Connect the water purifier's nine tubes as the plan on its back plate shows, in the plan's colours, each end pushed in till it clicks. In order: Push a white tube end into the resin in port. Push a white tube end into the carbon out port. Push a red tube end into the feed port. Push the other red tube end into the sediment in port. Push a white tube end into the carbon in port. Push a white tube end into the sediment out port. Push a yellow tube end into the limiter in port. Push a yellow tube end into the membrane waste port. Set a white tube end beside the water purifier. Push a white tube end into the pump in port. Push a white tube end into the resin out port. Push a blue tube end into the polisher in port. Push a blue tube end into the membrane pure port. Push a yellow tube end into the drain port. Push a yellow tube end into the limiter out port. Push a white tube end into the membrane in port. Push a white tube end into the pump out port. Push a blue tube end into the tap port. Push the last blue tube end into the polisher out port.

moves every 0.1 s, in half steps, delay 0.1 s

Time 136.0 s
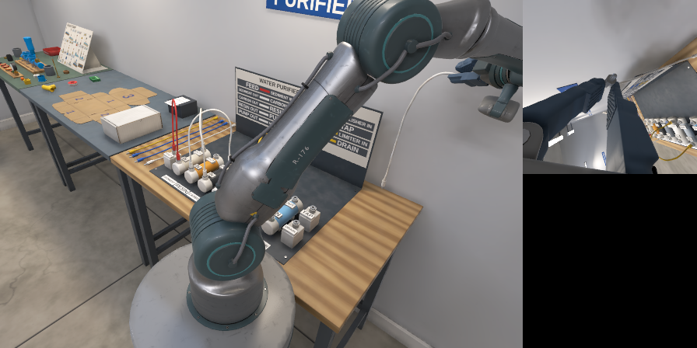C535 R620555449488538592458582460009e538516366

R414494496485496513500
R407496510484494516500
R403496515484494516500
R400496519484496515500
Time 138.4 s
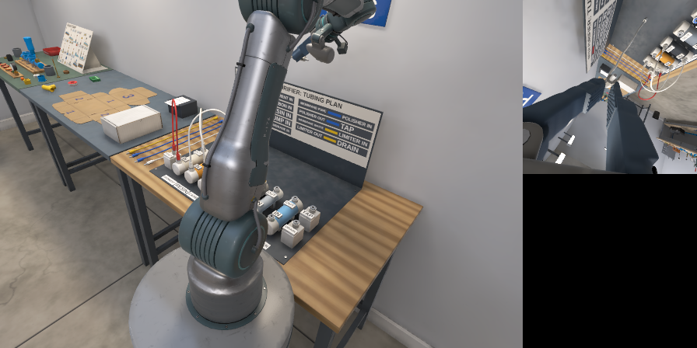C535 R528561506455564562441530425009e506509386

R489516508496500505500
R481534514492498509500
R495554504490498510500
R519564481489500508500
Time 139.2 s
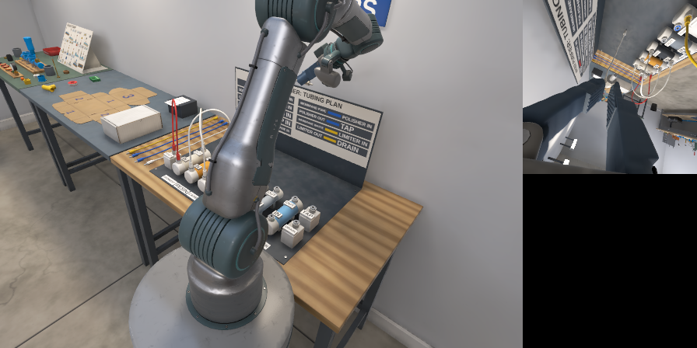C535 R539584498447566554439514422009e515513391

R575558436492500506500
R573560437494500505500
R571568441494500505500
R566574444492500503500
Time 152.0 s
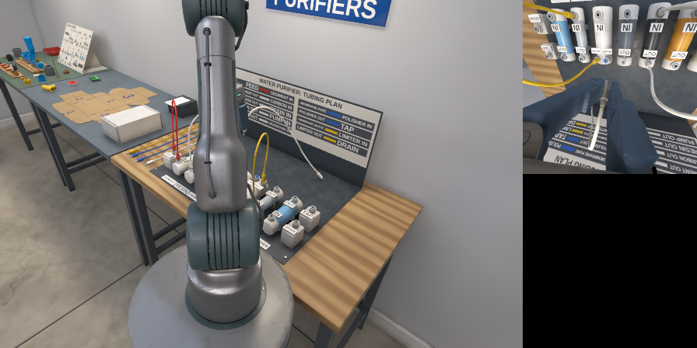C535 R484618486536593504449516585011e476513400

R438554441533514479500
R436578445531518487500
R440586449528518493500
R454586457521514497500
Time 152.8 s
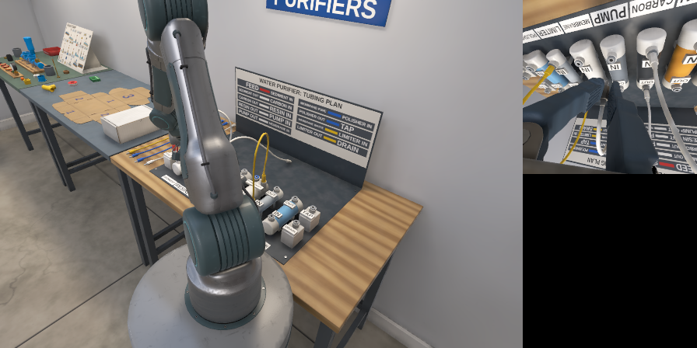C535 R467649470550584522465496594011e460518403

R500522496
R500508496
R501502496
R501500498
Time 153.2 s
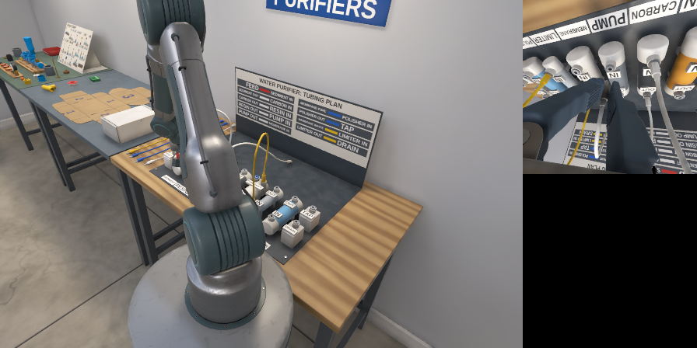C535 R467651470549584523465495594011e459519405

hold
hold
hold
hold
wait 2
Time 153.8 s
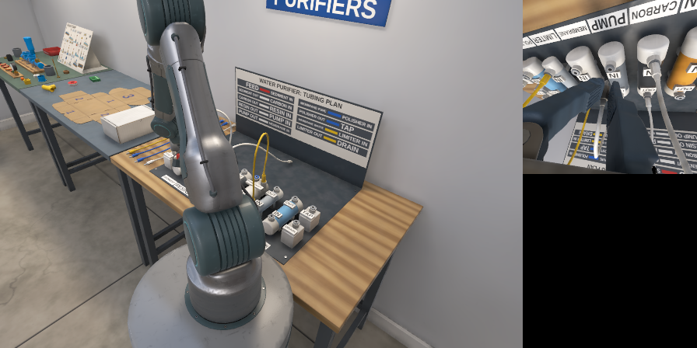C535 R467651470549584522465496594011e459519405

R499502497
R497506497
R494514498
R493518497498500499500
R494520498
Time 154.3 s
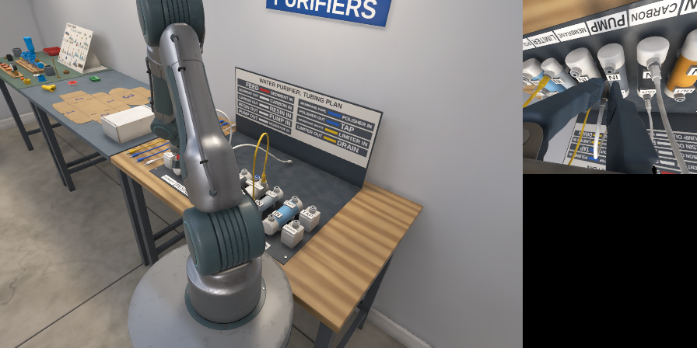C535 R466653470549584522465496594011e458521407

R499520497
R501520498
R501520498
R499522497
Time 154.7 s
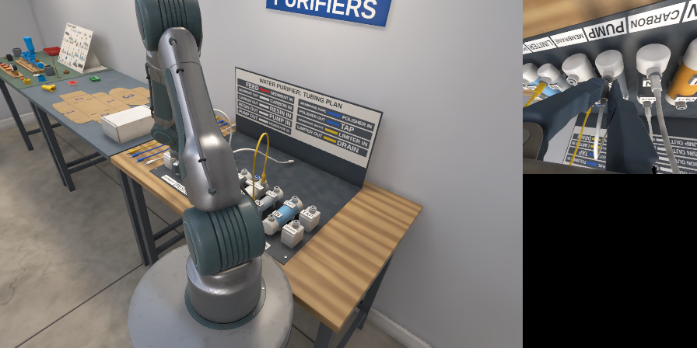C535 R466658470550584522465497594011e456524410

R500526496
R500530496
R500534496
R500528496
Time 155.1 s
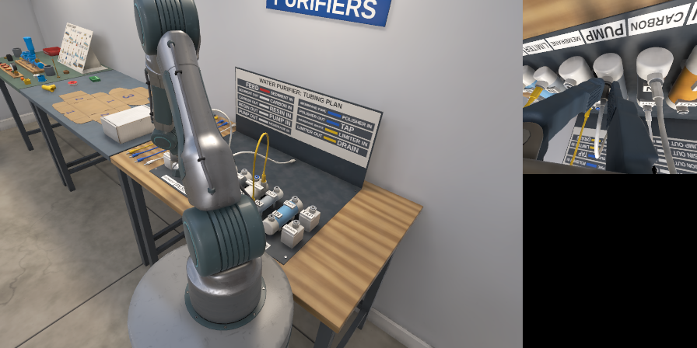C535 R466661470551583523465496594011e455526412

hold
R500514496
R500502496
R500494496
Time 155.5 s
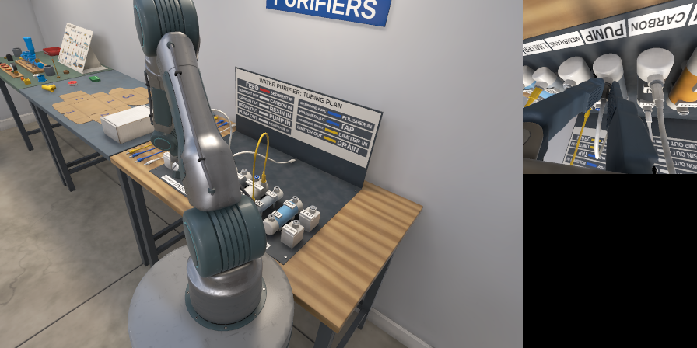C535 R466661470551583522465496594011e455526412

R500490496
R498488495
hold
hold
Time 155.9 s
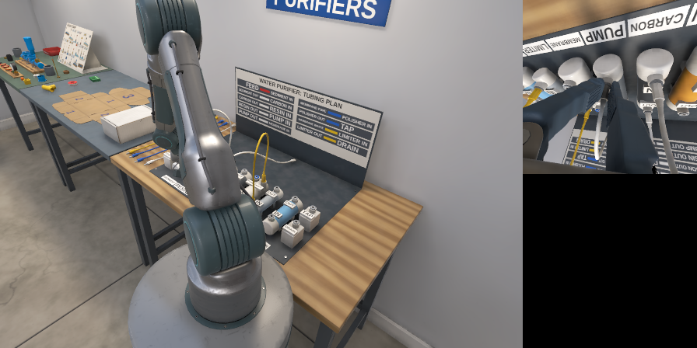C535 R466661470549584522465496594011e456525411

R498488495501500498519
hold
R498490495
R499496497500500500500
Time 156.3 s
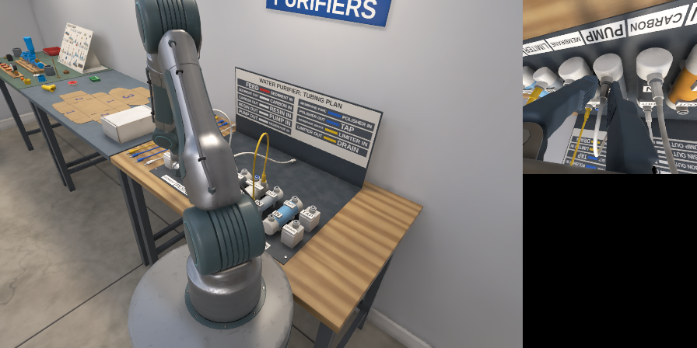C535 R466660470549584522465496594030e456524411

hold
R499496497
R493492497
R484484498
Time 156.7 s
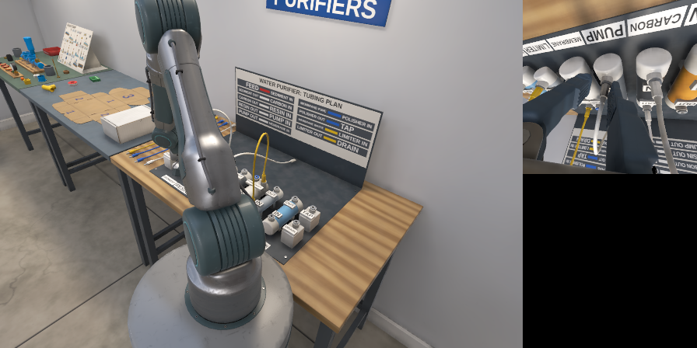C535 R466660470549584522465496594030e456524410

R473474498
R466466494
R466446493495490496500
R470422495486472491500
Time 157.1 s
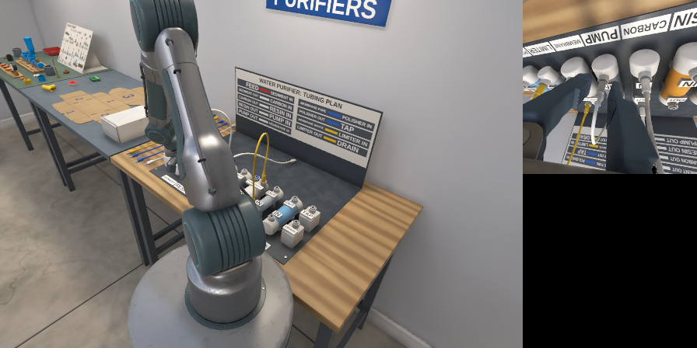C535 R459653470550584522462498593030e455521406

R483404504477456486500
R502406514471442482500
R523418525465436480500
R538436533462434477500
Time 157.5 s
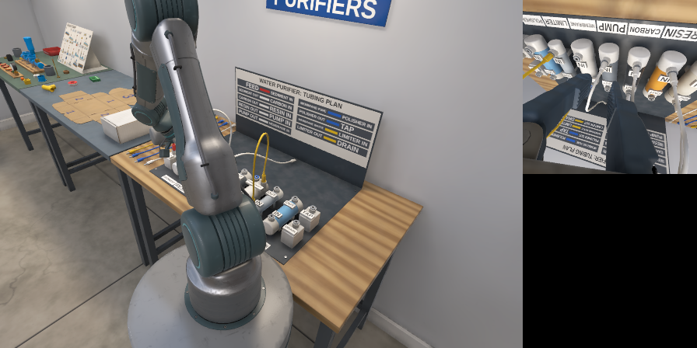C535 R458636471550583525436516575030e460514396

R550448537462436476500
R558460542463436474500
R563466543464436474500
R564472544463436475500
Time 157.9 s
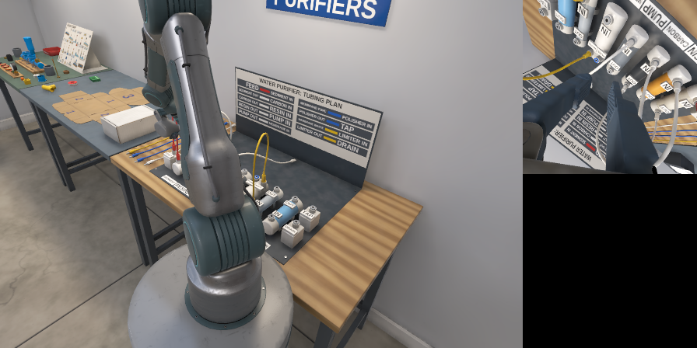C535 R468626480552581527416544532030e466513396

R566476545463438475500
R568480547462440475500
R571488549463440474500
R572492552464438475500
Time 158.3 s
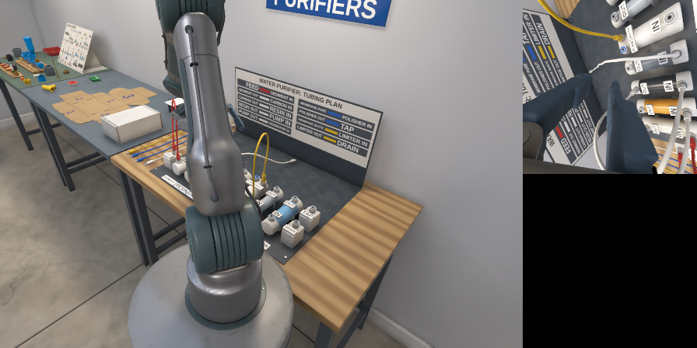C535 R482622490554579529422560480030e471513399

R571500551462440476500
R571506554463440477500
R570514558464440476500
R570520559466440477500
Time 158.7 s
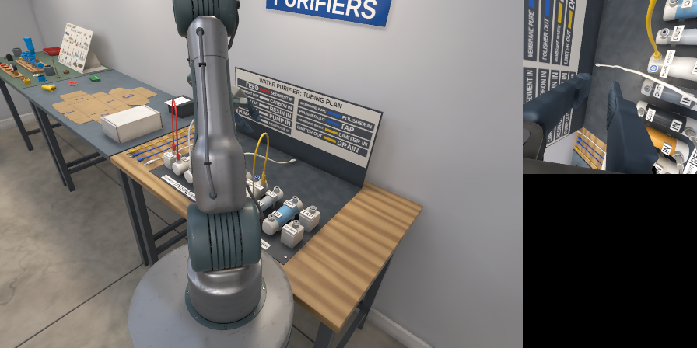C535 R500623503554579531455558432030e477517407

R571526558465440475500
R572534558466440476500
R571540555467438477500
R570546551466438476500
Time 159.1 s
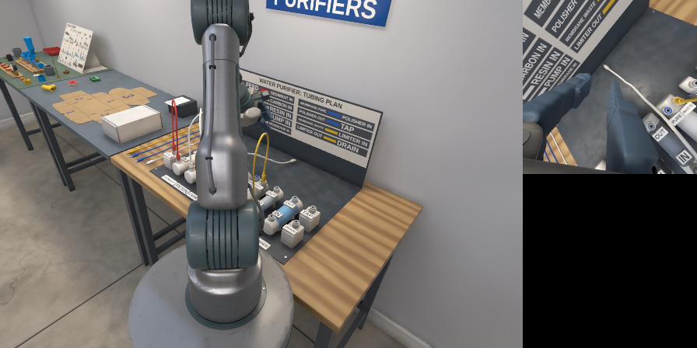C535 R515631516553578534499541409030e483524416

R567552547467436474500
R565558543467434473500
R562564538468432474500
R558572533467432472500
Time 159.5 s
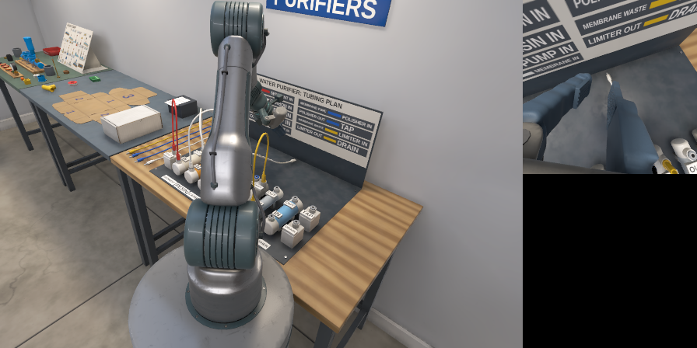C535 R529643525550577538546514412030e491532426

R552580528470438474500
R545584522476446479500
R534578518483460486500
R520568511490476491500
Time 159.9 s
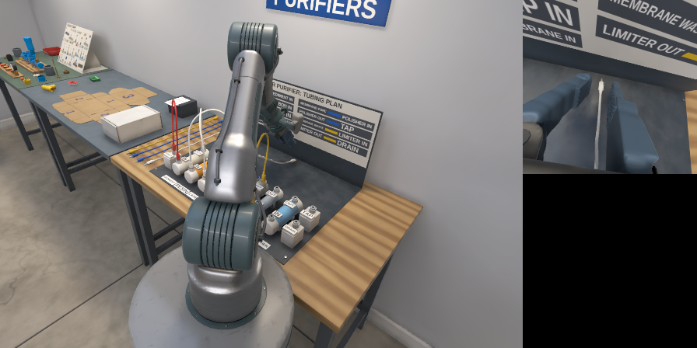C535 R538658530547578542574491434030e498544434

R510552506
R502536502500496498500
R500520500
R500508498
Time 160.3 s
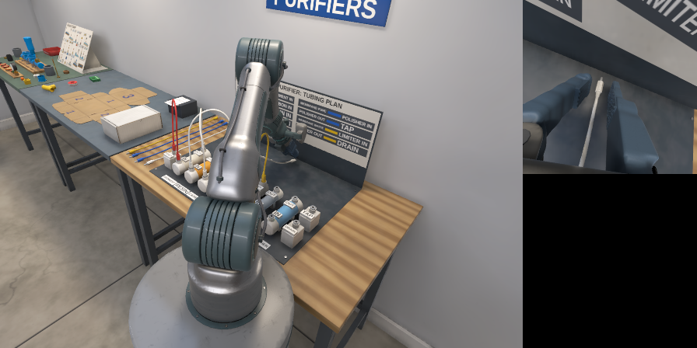C535 R540668532546578543579487440030e499550438

hold
hold
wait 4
R500500498
R500502500500500502494
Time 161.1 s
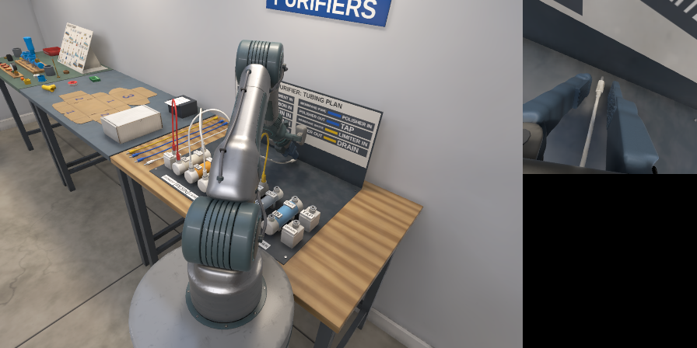C535 R540669532546578543579487440030e499550438

R502510506498498502500
R505516512498498502492
R505524510498498502500
R503524506498498502500
